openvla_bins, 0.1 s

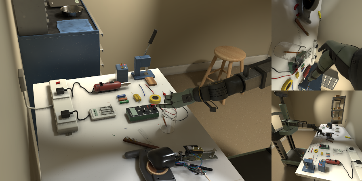R 147 49 1363, -49 0 87, -83 30 -47, 70, tips 16 -11 123, 16 106 124, 7 43 74, -10 40 66. Camera 941, 5 -83 -55

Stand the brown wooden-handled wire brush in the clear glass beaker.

124 124 122 120 128 116 143 127 131 128 127 125 128 128 128 128 128 128 128
